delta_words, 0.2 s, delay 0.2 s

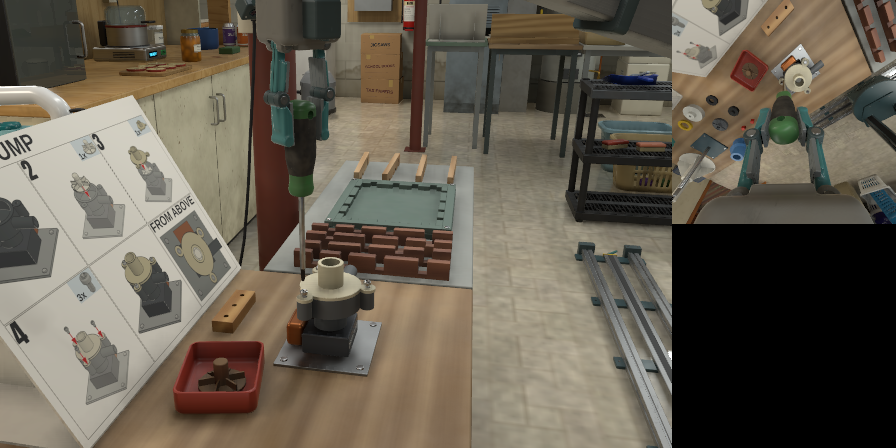R -37 134 647, 0 100 0, 76 0 65, 32. Base. Camera 407, 0 35 94, 100 0 0

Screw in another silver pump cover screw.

R right 1 down 5 near 10 ccw 53 close 32 B500500500
